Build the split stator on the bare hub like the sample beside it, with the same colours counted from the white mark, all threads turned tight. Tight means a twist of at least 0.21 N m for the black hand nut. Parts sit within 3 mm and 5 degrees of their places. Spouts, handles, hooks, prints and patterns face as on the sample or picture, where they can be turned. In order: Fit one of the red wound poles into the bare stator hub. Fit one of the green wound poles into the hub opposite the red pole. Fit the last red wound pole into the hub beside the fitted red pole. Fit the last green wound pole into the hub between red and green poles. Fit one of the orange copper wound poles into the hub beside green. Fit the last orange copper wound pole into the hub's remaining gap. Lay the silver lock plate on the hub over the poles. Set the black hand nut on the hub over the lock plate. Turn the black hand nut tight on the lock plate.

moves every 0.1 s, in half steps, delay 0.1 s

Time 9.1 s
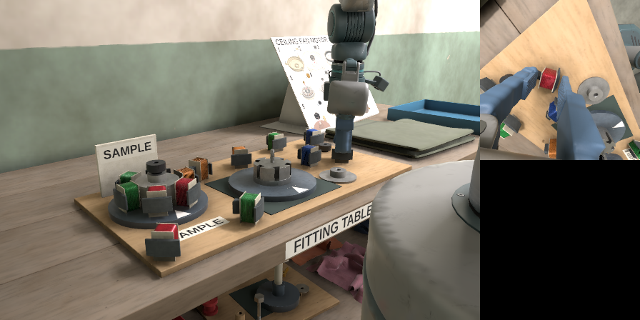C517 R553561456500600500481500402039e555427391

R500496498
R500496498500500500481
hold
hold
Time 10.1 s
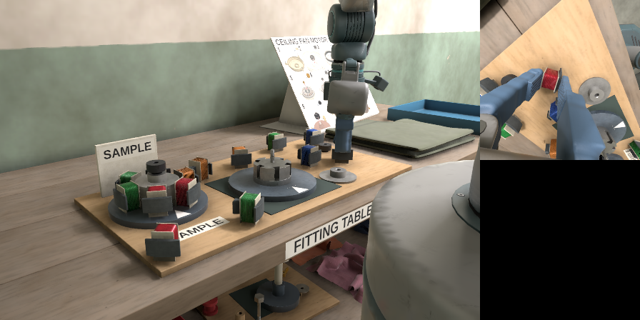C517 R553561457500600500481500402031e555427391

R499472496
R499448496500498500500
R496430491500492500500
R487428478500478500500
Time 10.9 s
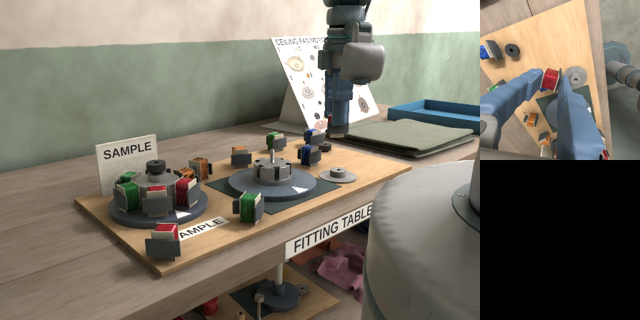C517 R546544445500600501524501403031e552412377

R449496419498414500500
R451496419498414502500
R452496423498418502500
R459496433500428500500
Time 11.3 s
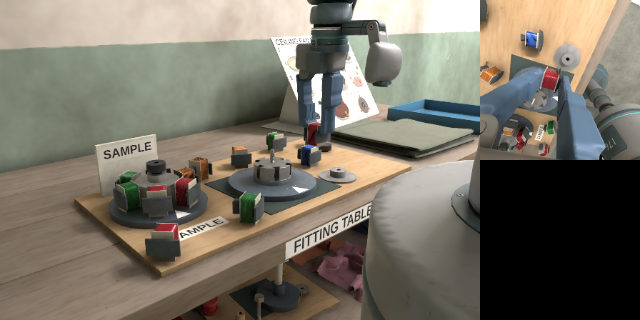C517 R535544429500600500576500435030e547406369

R465500444500440500500
R475510461498458500500
R484518475498474502500
R493520487500488502500
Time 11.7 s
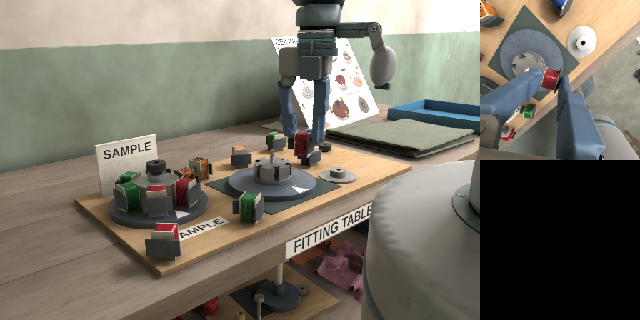C517 R530547420500600499593500464031e544405367

R499514494
R501506496
hold
hold
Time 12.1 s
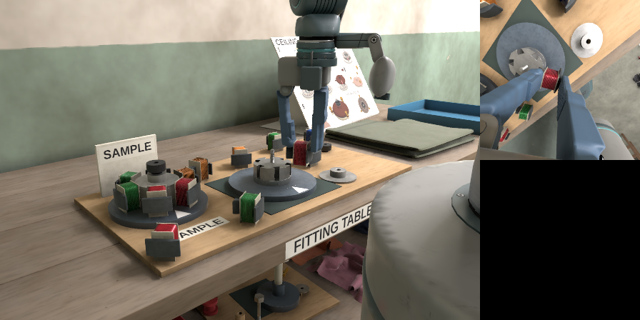C517 R530549420500600500594500465030e543406368

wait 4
R500498498
R498502500
R498506500500498498500
R500506500
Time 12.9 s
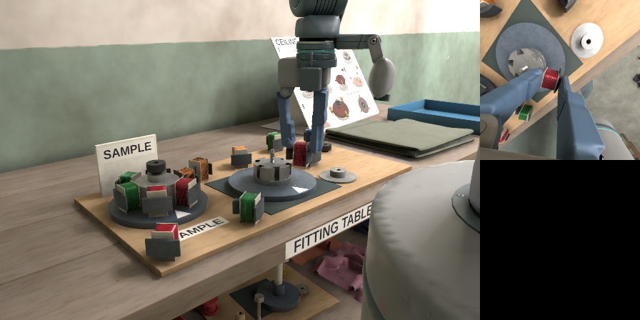C517 R529550420500600500594500466030e543406369

R500504500
R500506498
R500508498
R499508496
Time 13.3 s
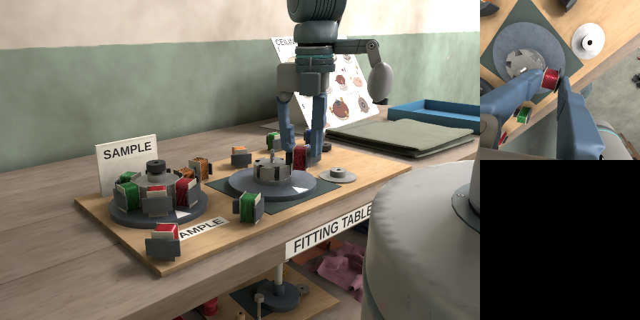C517 R529552420501600500594499466030e542408370

R500506498
R500506498
R500506498
R500508498
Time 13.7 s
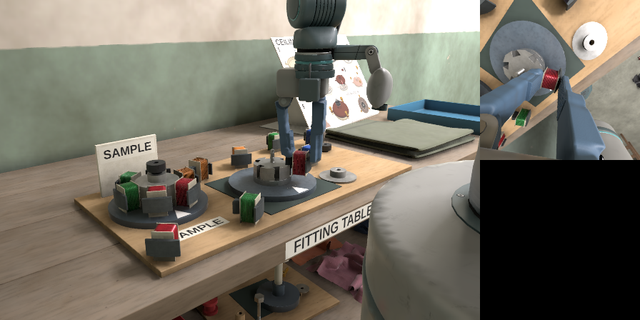C517 R529554420501600500594499466030e542409372

R500508498
R500506498
R502506498
R501508496
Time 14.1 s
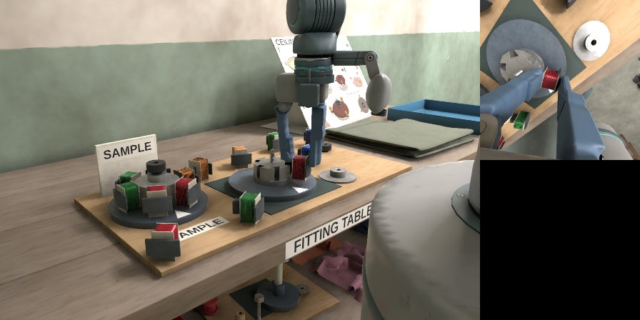C517 R529556420501600500594499466030e542410373

hold
R500500498
R500498498
hold
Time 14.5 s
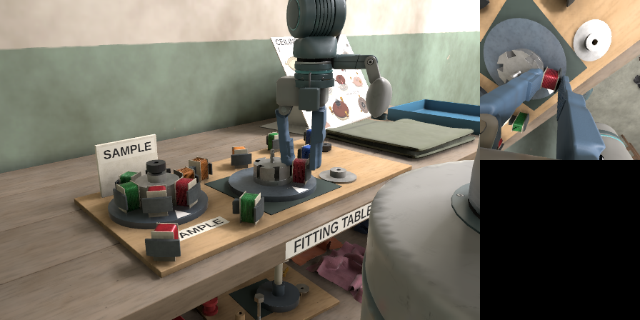C517 R529558420501600500594499466030e541411374

hold
R502496498502500500510
R502494498502500500509
hold
R501496496
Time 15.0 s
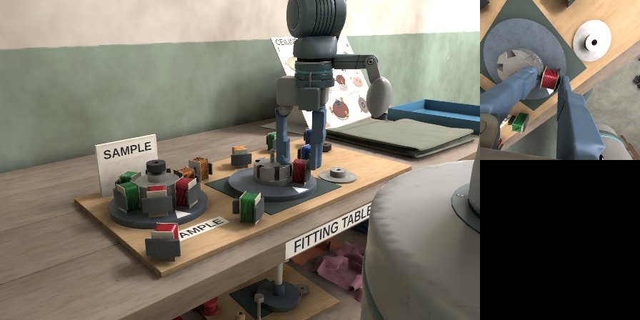C517 R530557420501600500594499466041e542410373

hold
hold
hold
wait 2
R502486498
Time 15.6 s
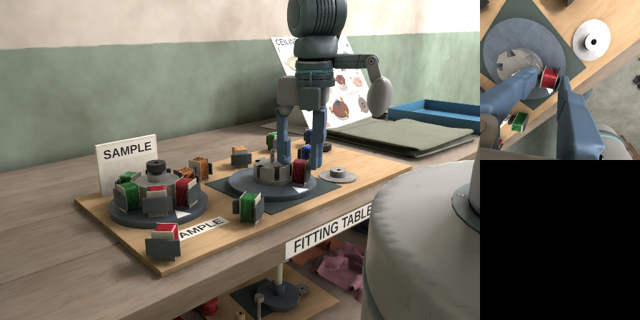C517 R530557420501600500594499466040e542410373

R502474498
R502456500
R499448506500502500500
R496456528500508500500
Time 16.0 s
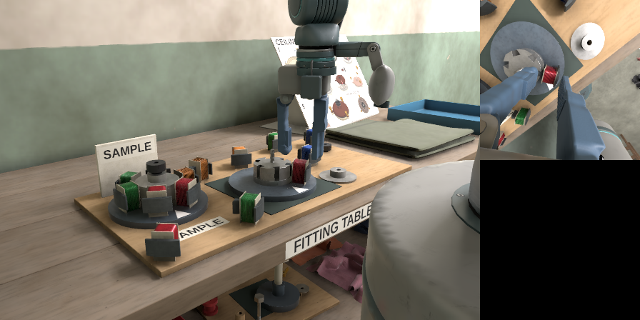C517 R530549421501600501594500466040e543406368

R493472551498516500500
R491488578498524500500
R489496599500528500500
R486500612502532500500
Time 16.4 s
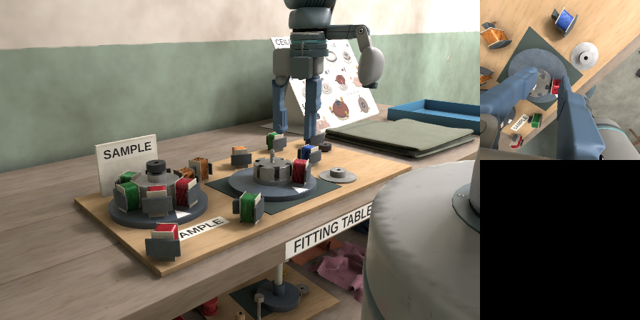C517 R528546437501600499588499452040e543411374

R483498618502534500500
R484496620502534500500
R485500618502534502500
R487510607502532502500
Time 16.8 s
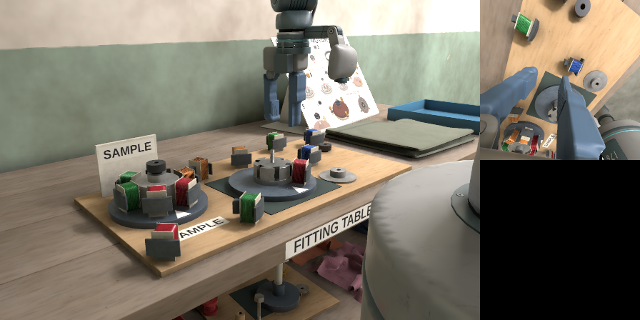C517 R524546462500600499573499431040e541425387

R488520593502528502500
R491532572502520500500
R495538550502514500500
R496532528502508502500
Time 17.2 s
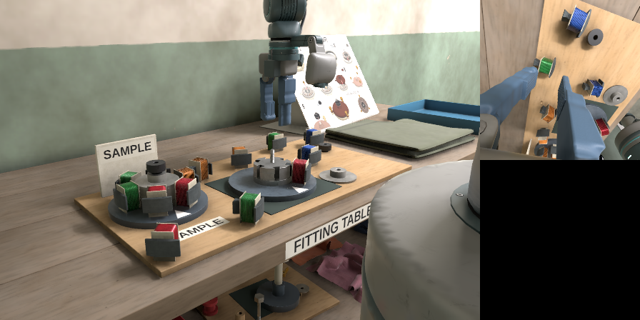C517 R522553478500600498561499421040e540442397

R498518511504504501500
hold
R499500496
R500498498500500500500
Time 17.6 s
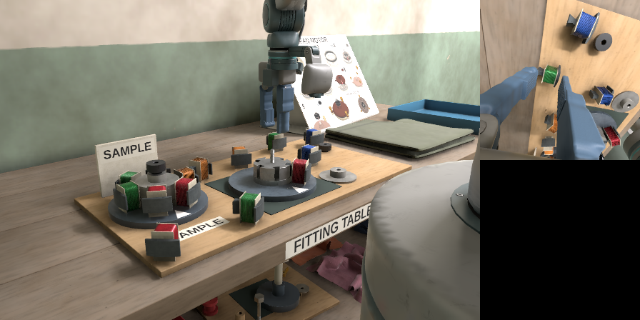C517 R522555480500600500559500419040e540444398

R500498498
hold
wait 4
R501500496
R501506496500498500500
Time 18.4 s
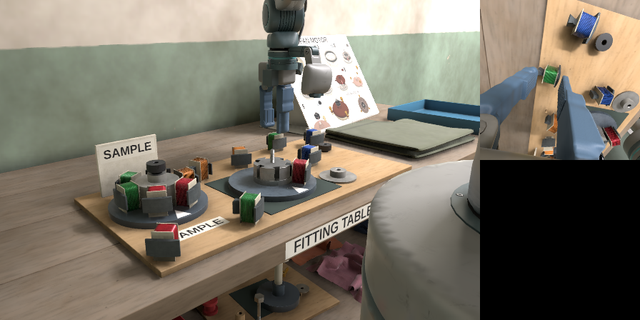C517 R522556480500600500559500419040e540444399

R502512498
R500514498
R499514496
R499512496
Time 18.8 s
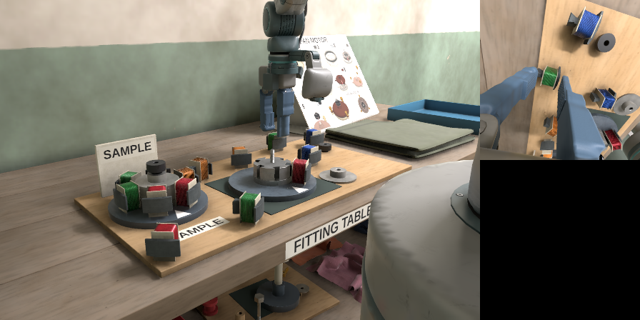C517 R522559480500600499560500420040e539446400

R502508498
R502502498
R500500498
R498498498500500500481
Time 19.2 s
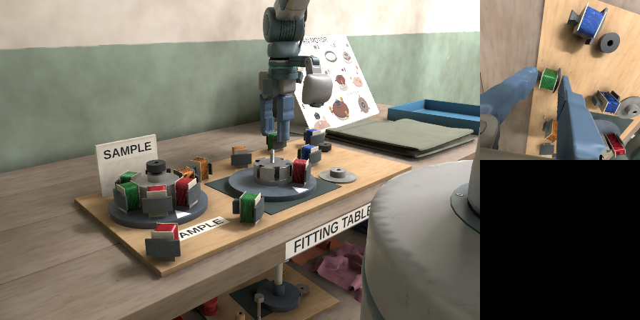C517 R522561480500600500560500420040e539447400

hold
hold
hold
hold
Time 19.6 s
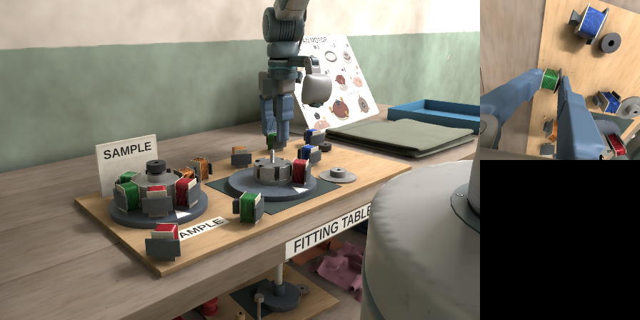C517 R522561481500600500560500420030e539447400

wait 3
R499486496
R499472496500502500500
R496444491502510500500
R490424484502522500500
